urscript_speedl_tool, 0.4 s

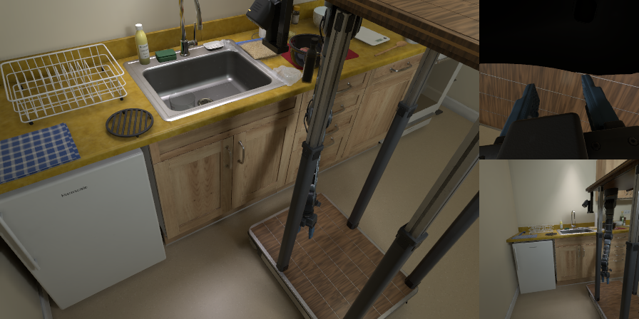R 367 1346 908, 9 98 -20, -78 19 59, 56. Camera 1723, 3 69 72, 100 -4 0

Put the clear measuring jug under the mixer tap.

speedl(in_tool([0.008, -0.018, -0.101, 0.00, 0.00, 0.00]), a=5)
rq_move(103)
